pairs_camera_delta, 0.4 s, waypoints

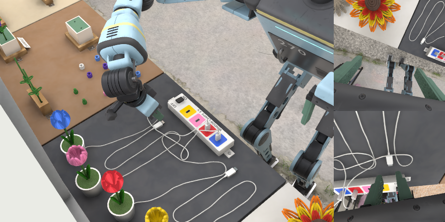R -34 7 1110, 40 38 84, -67 -51 55, 27. L 323 45 728, 7 62 78, -72 -51 47, 110. Base. Camera 1718, -7 -62 -78

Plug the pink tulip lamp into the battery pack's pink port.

R: position x=-7 y=+4 z=+6 rotation rx=+6.1 ry=+2.5 rz=+2.7 | L: position x=+0 y=+0 z=+0
